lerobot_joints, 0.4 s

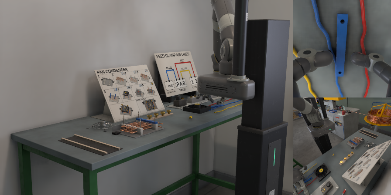R joints 38 43 -10 111 14 30 -67, 429 -363 27, 7 0 -100, 99 -8 7, 27, tips 0 -26 158, 30 125 157, 0 24 160, -30 124 157. Torso joints 849. Base. Camera -866 1416 466, 72 -67 -18, -68 -73 0
{"j1.pos": 38.0, "j2.pos": 42.6, "j3.pos": -9.6, "j4.pos": 110.7, "j5.pos": 13.8, "j6.pos": 29.7, "j7.pos": -66.9, "grip.pos": 18, "thumb_x.pos": 0.0, "thumb_y.pos": -26.3, "thumb_z.pos": 158.2, "index_x.pos": 30.3, "index_y.pos": 124.5, "index_z.pos": 156.7, "middle_x.pos": 0.0, "middle_y.pos": 23.9, "middle_z.pos": 160.5, "ring_x.pos": -30.3, "ring_y.pos": 124.4, "ring_z.pos": 157.3, "t1.pos": 849.1, "forward.pos": 0.0, "left.pos": 0.0, "turn_left.pos": 0.0}

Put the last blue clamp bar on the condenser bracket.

{"j1.pos": 38.9, "j2.pos": 44.7, "j3.pos": -8.6, "j4.pos": 110.3, "j5.pos": 14.9, "j6.pos": 27.6, "j7.pos": -67.0, "grip.pos": 18, "thumb_x.pos": 0.0, "thumb_y.pos": -26.2, "thumb_z.pos": 158.3, "index_x.pos": 30.3, "index_y.pos": 124.6, "index_z.pos": 156.6, "middle_x.pos": 0.0, "middle_y.pos": 24.0, "middle_z.pos": 160.4, "ring_x.pos": -30.3, "ring_y.pos": 124.4, "ring_z.pos": 157.4, "t1.pos": 849.2, "forward.pos": 0.1, "left.pos": 0.0, "turn_left.pos": 0.0}
